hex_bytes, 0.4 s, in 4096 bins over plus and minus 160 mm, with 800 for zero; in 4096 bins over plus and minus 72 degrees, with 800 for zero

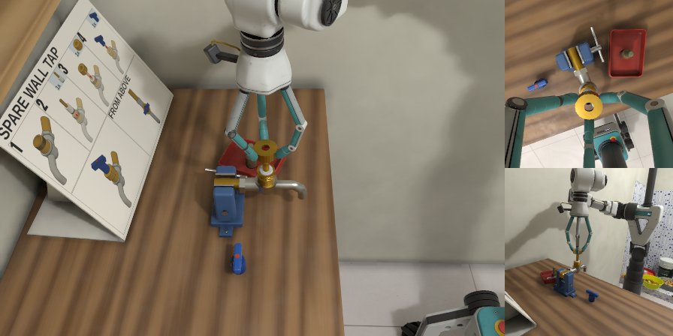R -1 603 588, 0 100 0, 82 0 58, 34, tips 0 -24 199, 20 12 199, -20 12 199. Base. Camera 777, -3 74 67, 100 4 0

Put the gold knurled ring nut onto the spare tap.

7FA7F882C800800800E4280080E80180C808809800800800800800800
